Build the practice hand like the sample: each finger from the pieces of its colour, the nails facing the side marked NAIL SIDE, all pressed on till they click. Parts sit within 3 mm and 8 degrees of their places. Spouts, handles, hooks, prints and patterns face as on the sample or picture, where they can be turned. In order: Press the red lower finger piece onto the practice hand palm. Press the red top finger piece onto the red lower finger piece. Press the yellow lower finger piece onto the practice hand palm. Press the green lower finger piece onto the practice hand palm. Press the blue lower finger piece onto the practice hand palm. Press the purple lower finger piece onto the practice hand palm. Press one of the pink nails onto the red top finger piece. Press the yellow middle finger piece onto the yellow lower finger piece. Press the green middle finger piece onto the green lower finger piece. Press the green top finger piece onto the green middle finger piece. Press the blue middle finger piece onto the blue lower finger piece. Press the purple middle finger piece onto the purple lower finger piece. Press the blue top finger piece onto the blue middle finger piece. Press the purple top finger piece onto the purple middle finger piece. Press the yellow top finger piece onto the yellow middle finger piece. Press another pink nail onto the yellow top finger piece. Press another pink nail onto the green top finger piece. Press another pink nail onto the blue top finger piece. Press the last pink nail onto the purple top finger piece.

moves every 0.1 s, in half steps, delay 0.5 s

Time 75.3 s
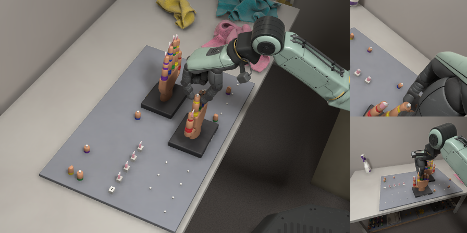C544 R540742525497600503409497541004t519540648i521573650m508554576r487552567e649722511

R493464496500494500500t500497501m500497507r500497508
R482466490501490498500t500498501m500500508r500499507
R463474479499486497500t500499500r500500505
R443488468498484499500m500502504
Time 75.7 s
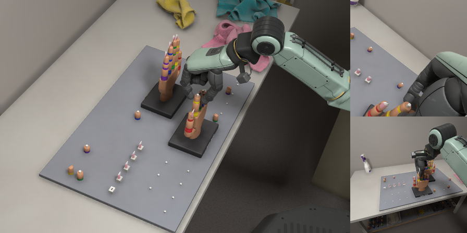C544 R540742525498600503409497541007t519538648i521574649m508554576r487552567e649722511

R427506461498482499500m500500503r500500502
R416520455498482499500m500500503
R412530454498482499500
R413538456500482500500
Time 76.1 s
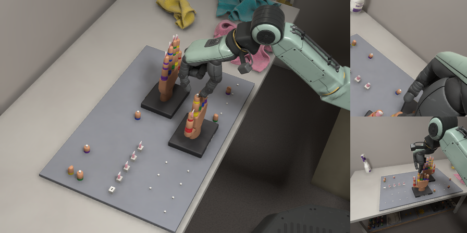C544 R537735523498600503407497536010t519535649i521578650m508551585r487548577e644722511

R415544459499482502500
R417548459497482501500
R417550459497482501500
R417552459499482502500
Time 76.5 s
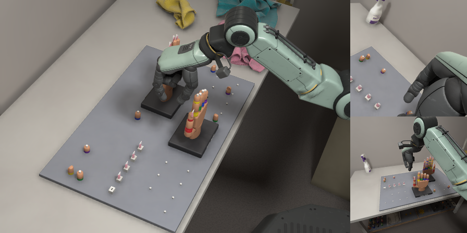C544 R521737514499600501403499523011t519535648i521577650m508552589r487548579e630720511

R420554461499482502500
R424552462499480502500
R432548464499480502500
R437546468499482504500
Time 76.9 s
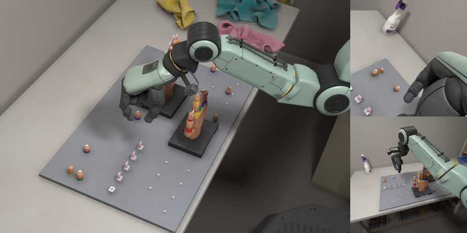C544 R502746505500600501400500509011t519535648i521577650m508552590r487549580e616716509

R444544471497484503500
R451542475497484501500
R457540477499484502500
R471536486499488502500
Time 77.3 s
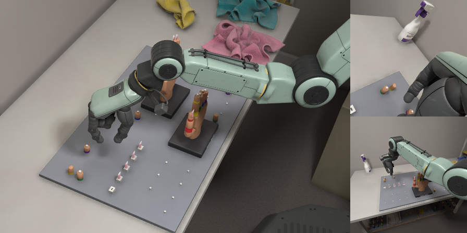C544 R485758497501600501400501494011t519535648i521577650m508552590r487549580e601710508

R487532494499494502500
R496520499
hold
hold
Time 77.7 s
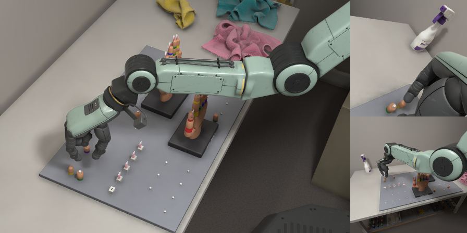C544 R473767490501600500402501481011t519535648i521577650m508552590r487549580e588701506

R502502501
hold
hold
R500512500
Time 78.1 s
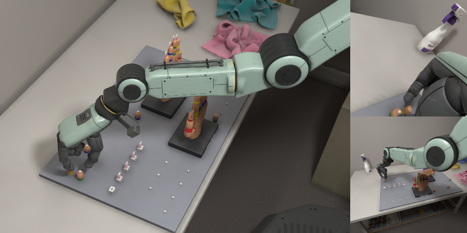C544 R470772489500600500403500477011t519535648i521577650m508552590r487549580e581695506

R500524500
R502530501
R502528501t500501500i500497499
R502520501t500504500i500494500
